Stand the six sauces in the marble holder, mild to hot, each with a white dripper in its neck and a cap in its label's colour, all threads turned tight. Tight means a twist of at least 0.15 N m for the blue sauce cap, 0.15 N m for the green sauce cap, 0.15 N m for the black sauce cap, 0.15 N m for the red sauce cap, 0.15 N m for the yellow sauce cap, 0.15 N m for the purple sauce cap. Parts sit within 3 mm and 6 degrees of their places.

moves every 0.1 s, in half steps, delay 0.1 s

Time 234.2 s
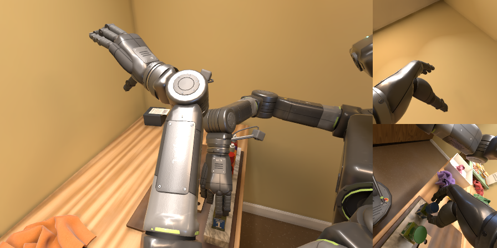C529 R520607333501600500492500400037t515520624i524573626m506573625r490540564l479539559e572572411 L459520363428534560526594478096t515512623i521394624m504394625r487393622l472396602e493570263

R503496501499454503500t500505500e483472461
R502496503501480502500t500505500i500494500m500495500
Rt500505500i500494500m500495500
Rt500499500i500497500m500495500
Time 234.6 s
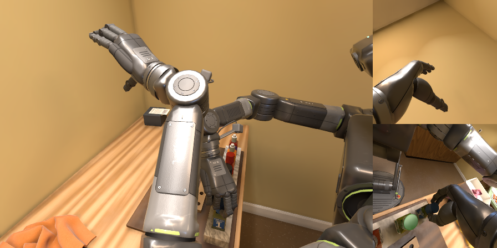C529 R520607332500600500531500405026t515525625i524567626m506568625r490540566l479539560e568567403 L459520363428534560526594478096t515512623i521394624m504394625r487393622l472396602e493571263

Rt500501500m500499500
Rt500507498i500496499m500499499r500500499
Rt501514497i499494498m500497498r500500497l500500498
Rt501516496i499493498m500495498l501500497
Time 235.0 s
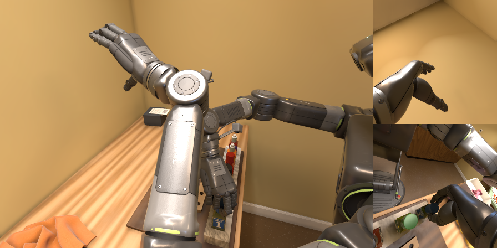C529 R520607332500600500531500405024t515525625i524565626m506565625r490540566l479539560e568567402 L459520363428534560526594478096t515512623i521394624m504394625r487393622l472396602e493570263

R503498501500508500500t501517495i499491497m500493497r500500497
R503498501500546500500t502522493i498488496m499491496r500500497l501501497e517486536
R503498501501588502500t502522493i498487496m499490496
R504498502499602503500t503523493r500500497l500500498e545438564
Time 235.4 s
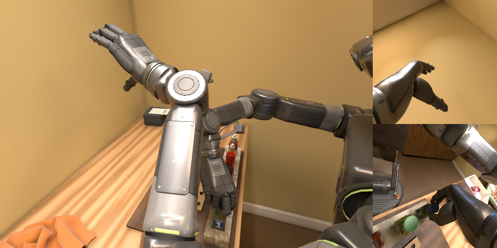C529 R520607332501600500519500402021t514528624i524564625m506565625r491540562l479539556e570566406 L459520363428534560526594478096t515512623i521394624m504394625r487393622l472396602e493571263

R505498501498600501500t504523493l500500498
R504498500498590501500r499500497l500500498
R503498498498580501500e532396483
R503498501498574501500r500501498l500501498e528402469
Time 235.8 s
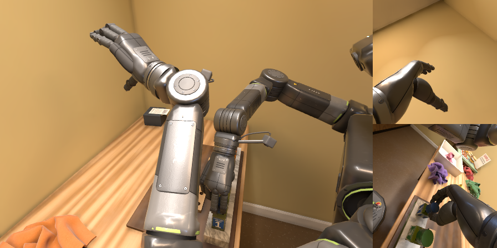C529 R520607333501600500457501410021t513528624i524564625m506565625r491540559l479539554e578551415 L460520363428534560526594478096t515512623i521394624m504394625r487393622l472396602e494570263

R504498500500572500500e513440467
R504498500500574500500e498480478
R502498499500576500500t505523493r499501499l500501499e483508480
R502498499498572501500e473526479
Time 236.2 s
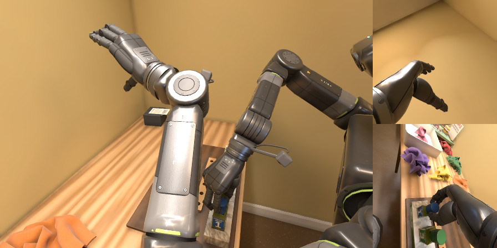C529 R520608332500600500413500450021t513528624i524564625m506565625r491541557l479540552e582537409 L459520363428534560526594478096t515512623i521394624m504394625r487393622l472396602e493571263

R502498499498566501500e468540482
R503498498500562500500t505523493i497487496r500502499l500501500e465544477
R504498500500560500500
R503498501500560500500
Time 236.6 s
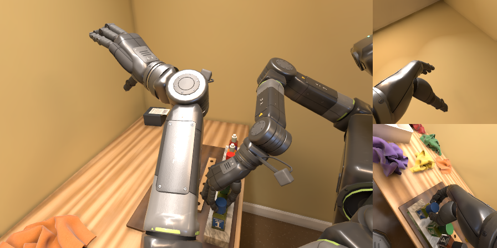C529 R520608332500600499400500496021t513528624i524564625m506565625r490542556l478542551e576544406 L459520363428534560526594478096t515512623i521394624m504394625r487393622l472396602e494570263

R503498501502558499500t508523492m500489496
R503498501502544499500
R503498501500522500500
Rt512523493
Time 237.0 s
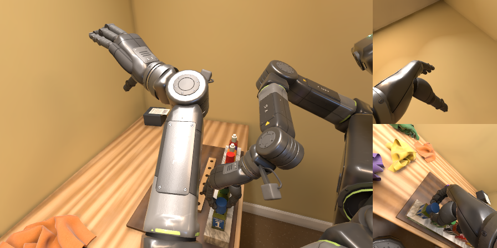C529 R520608332500600500405500531020t510529624i524563625m507566625r490543555l478542551e573543397 L459520363428534560526594478096t515512623i521394624m504394625r487393622l472396602e494570263

hold
hold
Rt509517495i498492497m499492497
Rt502505499i499498499m500498499
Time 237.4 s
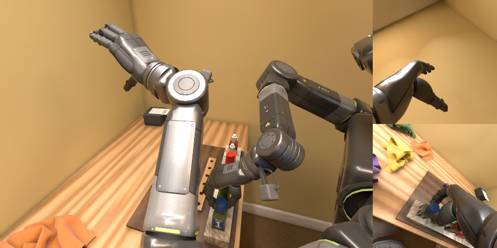C529 R520608332500600499407500536020t511528624i524563625m507565625r490543555l478542551e573543396 L459520363428534560526594478096t515512623i521394624m504394625r487393622l472396602e494570263

Rt500499500i500501500m500501500
Rt500499500i500501500m500501500
Rt501498500i500502500m500501500
Rt501498500i500502500m500502500
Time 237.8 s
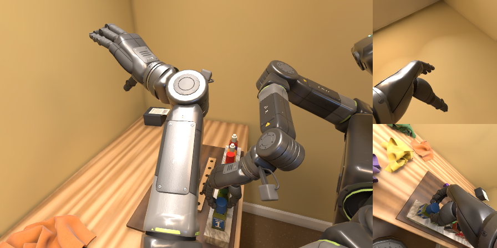C529 R520608332500600500407500536024t510526624i524565625m507567625r490543555l478542551e573543396 L459520363428534560526594478096t515512623i521394624m504394625r487393622l472396602e494570263

Rt502494500i500507500m500506500r500499502l500499501
Rt503494500i500508500m500506500r500498504l501498503
Rt503496500i500506500m500503500r500497505l501498506
Rt503499500r500499506l500499504
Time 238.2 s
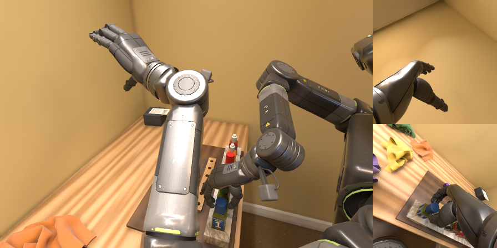C529 R520608332500600500407500536035t512521624i524571625m507573625r490542558l478541552e573543396 L459520363428534560526594478096t515512623i521394624m504394625r487393622l472396602e494570263

R504498500500492500500m499500500l500500502
R503498501500460500500r500501503l500500502
R503498501500428500500r500500502e517520562
R504498502500412500500r500500502
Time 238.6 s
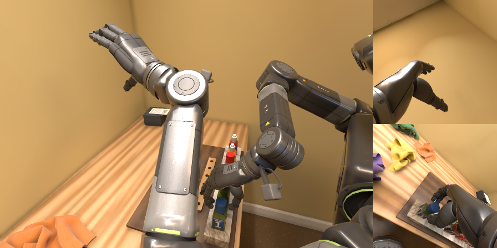C529 R520608332500600500403500525038t515520624i524574625m506573625r490541563l478540557e573544399 L459520363428534560526594478096t515512623i521394624m504394625r487393622l472396602e494570263

R504496502500414500500l501500501
R503496501498434501500r500499501
R502496499498460501500t500503500i500496500m500497500r500499501l501499502e509516527
R502498499498482501500t500504500i500495500m500495500l500499501
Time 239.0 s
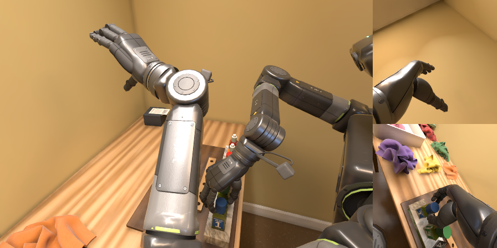C529 R520608332501600500404501473038t515520624i524574625m506573625r490541565l479540558e577550412 L459520363428534560526594478096t515512623i521394624m504394625r487393622l472396602e493570263

Rt500504500i500494500m500495500
R503498501t500504500i500494500m500495500
Rt500503500i500494500m500495500
Rt500504500i500494500m500495500
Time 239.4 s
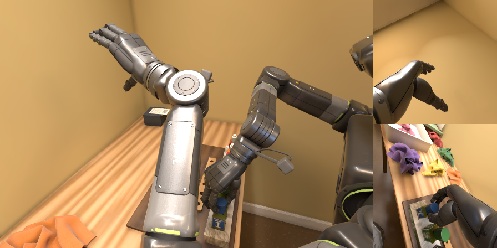C529 R520607332500600499408500461027t515525624i524567626m506567625r490540566l478539559e578551413 L459520363428534560526594478096t515512623i521394624m504394625r487393622l472396602e493571263

Rt500501500i499499500m500499500
Rt501506499i499498499m500498499r500500499l500500499
Rt501511497i499496498m500496498r500500497l501500497
Rt501513497i499494498m500494498
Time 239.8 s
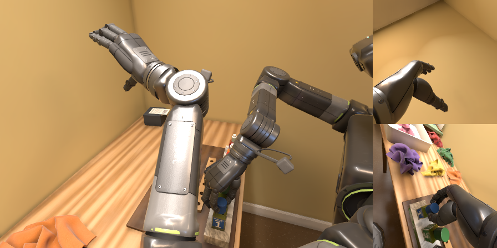C529 R520607332500600499408500462024t515525624i524565626m506565626r490540566l478539559e578551413 L459520363428534560526594478096t515512623i521394624m504394625r487393622l472396602e493571263

Rm500495498r500500497l501501497
Rt501512497i499492498m500493497r500500497l501501497
Rr500500497
Rm500494498r500500497l500500498
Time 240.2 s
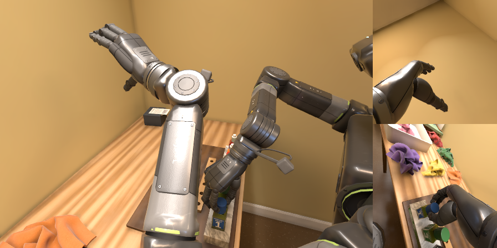C529 R520607332500600499408500462022t515527624i524564625m506565625r490540562l479540555e578551413 L459520363428534560526594478096t515512623i521394624m504394625r487393622l472396602e493571263

hold
Ri499493498r500501497l500500498
R503498501500518500500t502519494i498490497m500491496l500501498
R504498500500548500500t502522494i498489497m500489496
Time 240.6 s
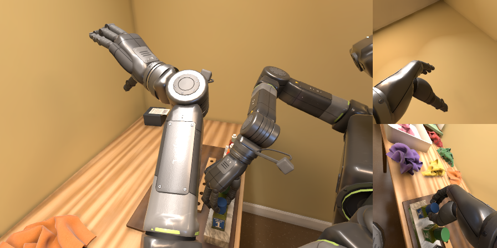C529 R520607332500600499408500462022t515527624i524564625m506565625r490540559l479540553e578551413 L459520363428534560526594478096t515512623i521394624m504394625r487393622l472396602e493571263

R504498500501562502500t502522493i498488496r499501499l500501499
R503498501501556502500l500501499
R503498501502548499500t508522493i498490497m499487495r500501499
R504498502502544499500e490480460
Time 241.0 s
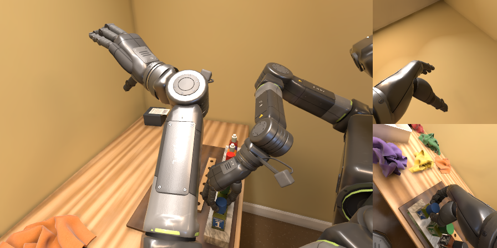C529 R520607332500600499400499492020t510528624i524562625m507565626r490541557l478541551e575546406 L459520363428534560526594478096t515512623i521394624m504394625r487393622l472396602e493571263

R504498502500532500500t512522493r500502499
R504498502500516500500t514522493m498486494
hold
Rt516522493
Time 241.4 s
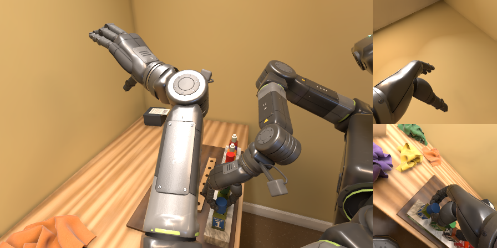C529 R520608332500600499402500519019t507529623i525561625m507566626r490543556l478542551e574544401 L459520363428534560526594478096t515512623i521394624m504394625r487393622l472396602e494570263

hold
Rt511516496i498494498m500490496
Rt502505499i499498499m500497499
Rt499500500i500501500m500501500
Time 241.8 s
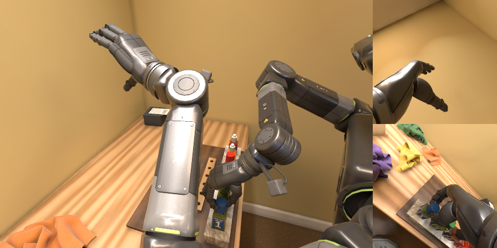C529 R520607332500600500402500519020t509528623i525562625m506566626r490543556l478542551e574544401 L459520363428534560526594478096t515512623i521394624m504394625r487393622l472396602e494570263

R503498501t500499500m500501500
Rt501498500i500502500m500501500
Rt501498500i500502500m500502500
Rt502494500i500508500m500506500r500499502l500499501
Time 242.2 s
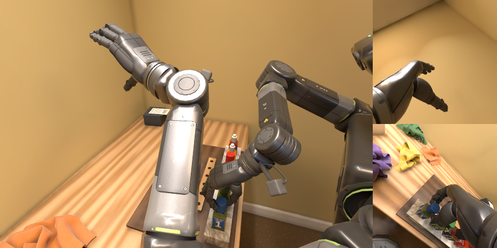C529 R520607332500600500402500519024t507526623i525563625m506568626r490543556l478542551e574544401 L459520363428534560526594478096t515512623i521394624m504394625r487393622l472396602e494570263

Rt504492501i499512500m500507500r500498504l500499504
Rt505494501i499509500r500497505l501498506
Rt505498500i499504500r500499506
Rt503500500l500500502
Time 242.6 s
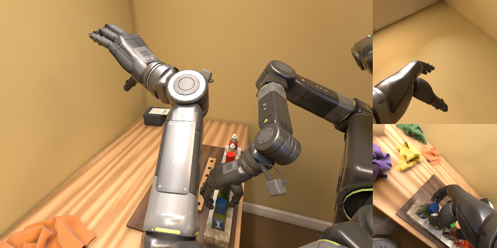C529 R520608332500600500402500519040t511519624i524574625m506575626r490541560l478540555e574544400 L459520363428534560526594478096t515512623i521394624m504394625r487393622l472396602e494570263

Rt502500500r500501503l500500502
Rr500500502
Rr500500502l501499502
R503496501
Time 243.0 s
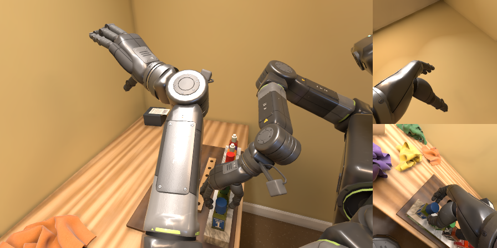C529 R520608332500600500402500519041t514519624i524575625m506575626r490541564l478539558e574544400 L459520363428534560526594478096t515512623i521394624m504394625r487393622l472396602e494570263

R503494501r500500501l500500501
R503486501
R501462502
R494442509
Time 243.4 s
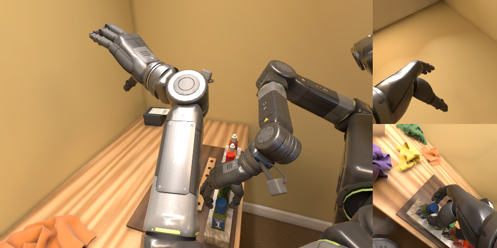C529 R520606332500600500402500519041t515519624i524575625m506575626r490541566l479539559e574543401 L459520363428534560526594478096t515512623i521394624m504394625r487393622l472396602e494570263

R463446536500496500500
R431468563500490500500e511510533
R410500580500488500500e502530534
R408524584500486500500e495546531
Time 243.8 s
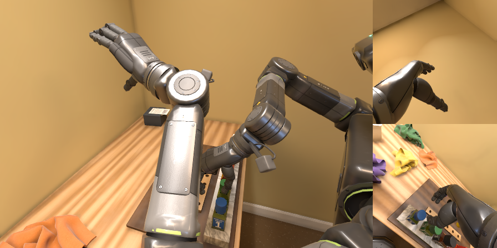C529 R512597339500600500401500516041t515519624i524575625m506575626r490541566l478539559e576542404 L460520363428534560526594478096t515512623i521394624m504394625r487393622l472396602e494570263

R409542581501486502500
R414550578499488503500e482580520
R416554577499488503500e482584513
R416560577501488502500
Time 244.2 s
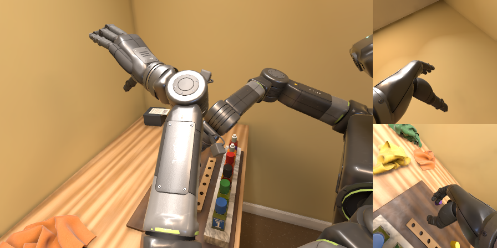C529 R493605356501600500400501506041t515519624i524575625m506575626r490541566l478539559e575554410 L459520363428534560526594478096t515512623i521394624m504394625r487393622l472396602e493571263

R418566573501488502500
R426568563501490502500
R447562548499492503500
R466550530
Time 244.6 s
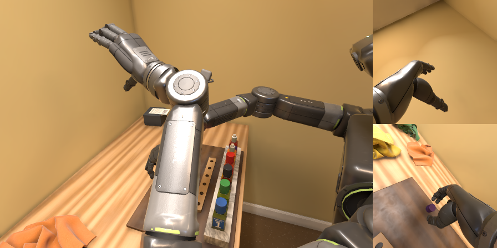C529 R475618371501600500400501498041t515519624i524575625m506575626r490541566l478539559e570569408 L459520363428534560526594478096t515512623i521394624m504394625r487393622l472396602e494570263

R487528513501498502500
hold
hold
hold
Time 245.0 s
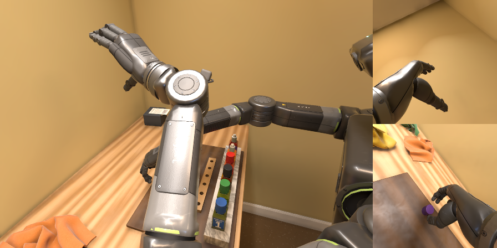C529 R471625375501600500400501496041t515519624i524575625m506575626r490541566l478539559e569575405 L459520363428534560526594478096t515512623i521394624m504394625r487393622l472396602e494570263

R503500501
R504512500
R504524500
R504528500
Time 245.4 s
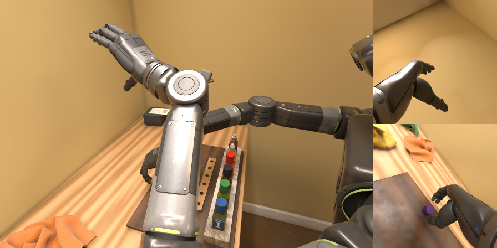C529 R471626375500600500400500496041t515519624i524575625m506575626r490541566l478539559e569575405 L459520363428534560526594478096t515512623i521394624m504394625r487393622l472396602e494570263

R503522501t500503500i500498500m500496499e497508495
R504514500t500502500i500499500m500498499
R504506500t501508499i499496500m500495499r500500499l501500499
Rt500503500i500497500m500498500r500499500l501500500
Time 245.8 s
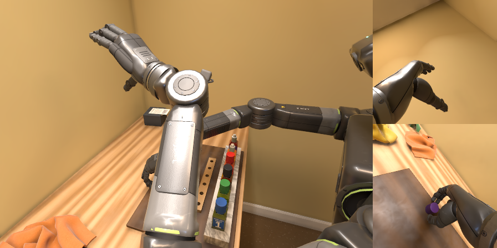C529 R471632375500600500400500496038t515520624i524574625m506573625r490541566l478539559e569577405 L459520363428534560526594478096t515512623i521394624m504394625r487393622l472396602e493571263

R503498501t500505499m500497499r500500499
Rt500499500i500499500m500500501r500500501l500500501
Rt500503500i500498500m500498500r499500500l499500500
Rt500497501i500501500m500501501r500500501
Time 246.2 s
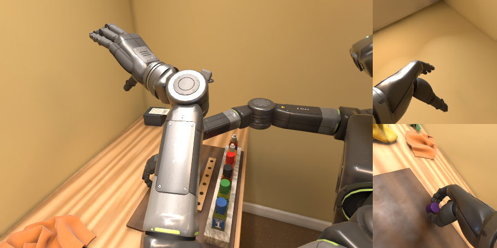C529 R471632375500600500400500496030t515525624i524571625m506570625r490540566l479539559e569578405 L459520363428534560526594478096t515512623i521394624m504394625r487393622l472396602e493570263

Rt500503500i500498500m500498500r500500499l500500499
Rt500503500i500496500m500495500r501500500l501500500
Rt500504500r500500501
Rt500501500i500495500m500498500r500500501
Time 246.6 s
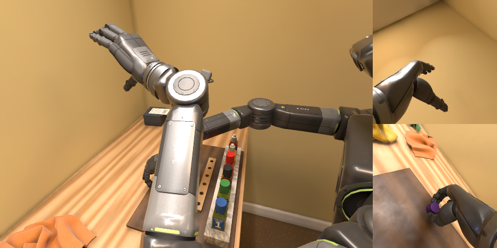C529 R471632375500600500400500496026t515526624i524568625m506568625r490540566l478539559e569578405 L459520363428534560526594478096t515512623i521394624m504394625r487393622l472396602e493570263

R503498501t500499500i500495500m500501500
Rt500501500i500499500m500498500
Rt501510498i499498499m500495498r500500498l500500499
Rt501516496i499496498m500492497r500500497l500500497
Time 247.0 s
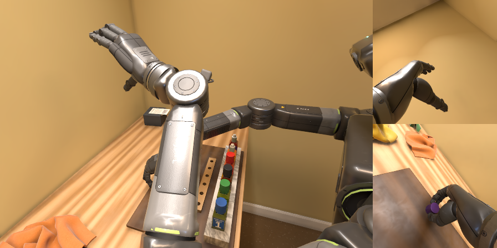C529 R471632375500600500400500496025t515525624i524565626m506567626r490540566l479539559e569578405 L459520363428534560526594478096t515512623i521394624m504394625r487393622l472396602e493570263

R511486503500494500500t501512497m500495498l501500497
R522464510500482500500t501512497i499495499m499494498r500500497
R545442524500464500500t501512497i499494499r500500497l501501498
R574432537500440500500t501513496m500493497l500500498
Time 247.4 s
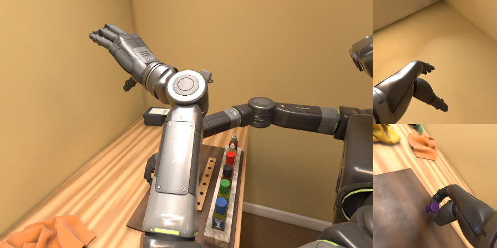C529 R473629376500600500400500490022t515528624i524565625m506566625r490540563l479539556e570576408 L459520363428534560526594478096t515512623i521394624m504394625r487393622l472396602e493570263

R594430548500422500500t501515496i499493498m500492497r500500497l500500498
R604432552498414501500t501517495i499492497m500491497l500500498
R605436551499412498500r500500497l500501498e550500556
R608436551499408498500l500501498e539494542
